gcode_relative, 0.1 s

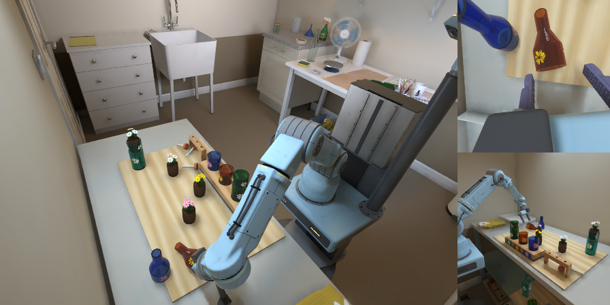R 661 97 91, 16 -50 -85, -96 -30 0, 72. Base. Camera 790 405 762, -44 -65 -62, -85 52 6

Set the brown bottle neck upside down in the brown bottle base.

G91 G1 X1.5 Y-2.3 Z-5.6 A0.0 B0.0 C0.2 S71.6
